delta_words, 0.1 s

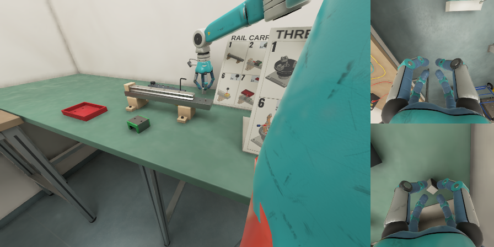R 101 197 661, 11 99 7, 99 -12 6, 30, tips 0 -22 123, 22 0 123, 0 22 123, -22 0 123. L -536 -4 -183, -2 100 -4, 99 2 11, 23, tips 0 18 123, 18 0 123, 0 -18 123, -18 0 123. Base. Head -53 33. Camera 237, 0 55 84, 100 0 0

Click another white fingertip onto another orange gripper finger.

R down 12 away 1 tipaway 0 close 1t500500500i500500500m500500499r500500500 L right 0 open 1t500501500i501500500m500500500r500500500 B500500500 E500500
